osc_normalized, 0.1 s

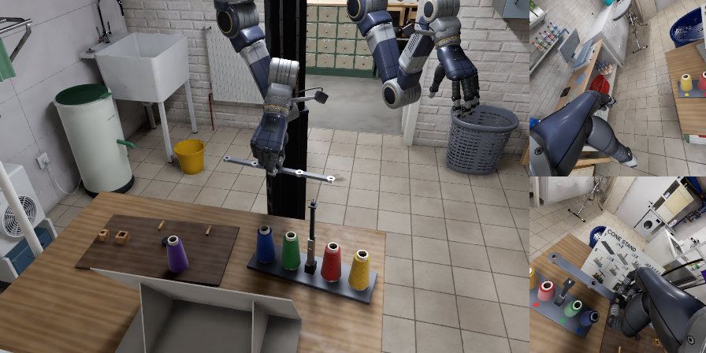R 533 -227 1192, 1 0 -100, 82 -57 0, 11, tips 18 29 107, 18 63 108, 6 45 63, -11 42 56, -22 42 51. L 514 234 1295, 0 0 -100, -100 0 0, 96, tips 15 12 123, 21 -106 124, 4 -106 125, -13 -107 122, -28 -104 102. Base. Camera 1337 -452 1756, -80 19 -57, 26 96 -4

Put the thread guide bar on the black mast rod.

[0.085, 0.098, 0.075, 0.000, 0.001, -0.013, 1.00, 0.000, 0.000, 0.000, 0.000, 0.000, 0.000, 0.000, 0.000, 0.000, 0.000, 0.000, 0.000, 0.000, 0.000, 0.000, 0.000, 0.000, 0.000, 0.000, 0.000, 0.000, -1.00, 0.000, 0.000, 0.000, 0.000, 0.000, 0.000, 0.000, 0.000, 0.000, 0.000, 0.000, 0.000, 0.000, 0.000, 0.000, 0.000, 0.000, 0.000]
